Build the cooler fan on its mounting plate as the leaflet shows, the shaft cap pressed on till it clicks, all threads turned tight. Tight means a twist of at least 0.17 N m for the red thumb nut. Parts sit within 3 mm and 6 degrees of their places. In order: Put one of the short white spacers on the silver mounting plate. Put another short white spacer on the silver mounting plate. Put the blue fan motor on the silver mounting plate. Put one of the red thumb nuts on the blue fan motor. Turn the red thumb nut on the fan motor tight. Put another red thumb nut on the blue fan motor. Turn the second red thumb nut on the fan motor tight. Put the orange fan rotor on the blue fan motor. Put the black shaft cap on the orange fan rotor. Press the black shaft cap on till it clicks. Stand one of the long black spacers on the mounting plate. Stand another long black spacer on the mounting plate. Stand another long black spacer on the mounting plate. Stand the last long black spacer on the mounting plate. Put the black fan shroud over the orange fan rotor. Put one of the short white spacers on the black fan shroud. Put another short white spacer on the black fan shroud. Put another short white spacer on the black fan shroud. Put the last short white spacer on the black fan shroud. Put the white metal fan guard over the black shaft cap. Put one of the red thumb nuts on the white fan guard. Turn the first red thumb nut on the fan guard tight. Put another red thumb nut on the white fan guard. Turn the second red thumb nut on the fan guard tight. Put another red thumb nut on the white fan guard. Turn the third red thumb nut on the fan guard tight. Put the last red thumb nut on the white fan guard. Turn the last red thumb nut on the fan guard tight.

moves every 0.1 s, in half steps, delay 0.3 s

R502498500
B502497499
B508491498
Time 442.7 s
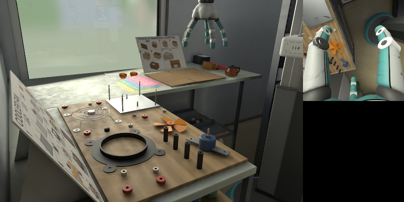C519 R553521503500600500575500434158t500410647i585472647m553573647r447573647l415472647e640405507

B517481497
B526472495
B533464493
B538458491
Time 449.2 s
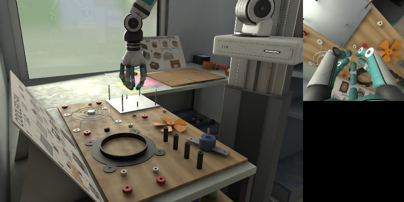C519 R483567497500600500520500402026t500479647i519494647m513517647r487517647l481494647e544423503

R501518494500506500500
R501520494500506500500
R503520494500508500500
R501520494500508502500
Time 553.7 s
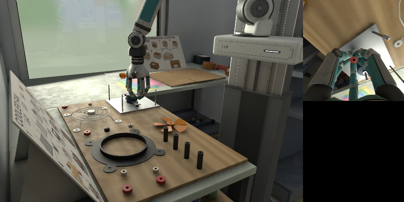C519 R485583518500600499450501586019t500483646i517494646m511514646r489514646l484495646e535432515

hold
hold
hold
hold
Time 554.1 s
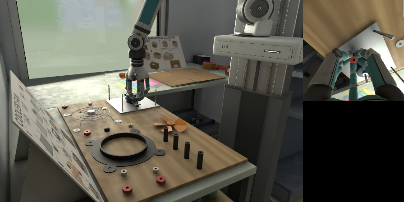C519 R485586519500600500449500586019t500483646i517494646m511514646r489514646l484495646e534433515

Rr509492494l510502495
R504498499
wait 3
R502502500
R502506500
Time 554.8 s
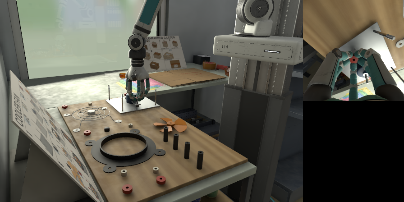C519 R485586518500600500449500586019t500483646i517494646m511514646r490514646l484495646e534433515

R502510500
R502510500
R502508500
R502506500
hold
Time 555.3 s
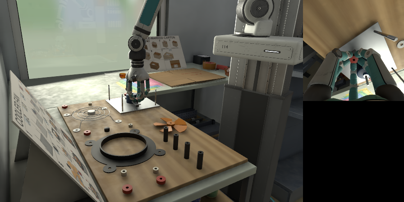C519 R485588518500600500449500586019t500483646i517494646m511514646r490514646l484495646e532435515

R502500500
hold
hold
Rt500504498i494503497m496494497r504496497l505501498
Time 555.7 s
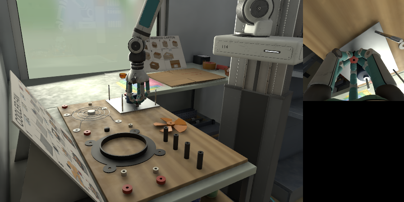C519 R485589518500600500449500586019t500483646i517494646m511514646r489514646l484495646e532436515

Rt500501500i499500500m500499500r500499500l501500500
Rt500499500i501500500m500501500r500501500l499500500
Rm500501500
Rt500499499i501500499m501501499r500501499l499499499
Rt500499500i501500500
Rt500497500i503499500m502502500r498502500l498499500
hold
R502488500i501500500m501501500r499501500l498499500
R500472500t500499500l498499500
R500470500500478502500t500503500i498501500m498497500r502498500l503501500
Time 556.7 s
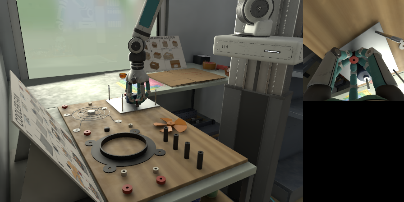C519 R485589518500600500449500586026t500480646i520493646m513517646r488517646l481494646e532436515

R502482500500436500500t500504500i496501500m497497500r502497500
R504494501500406500500m497497500r502497500
R502498500500396500500t500504500i496501500m497496500r503497500l504501500
R502498500500394500500t500504500i496501500m497496500r503497500
